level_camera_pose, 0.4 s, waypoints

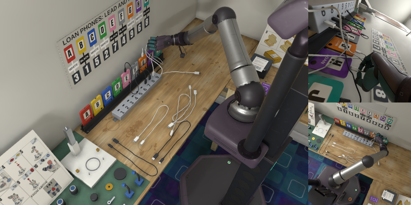R -32 986 1280, -81 25 53, -57 -14 -81, 0, tips 17 36 107, 19 54 108, 6 43 74, -10 40 66, -21 39 59. Base. Camera 1168, 0 76 65, 100 0 0
R492747570419525553443486419000t500500500i500500500m500500500r500500500l500500500 B500500500

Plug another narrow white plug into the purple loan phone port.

R493748571418525552443482419001t500505499i501493498
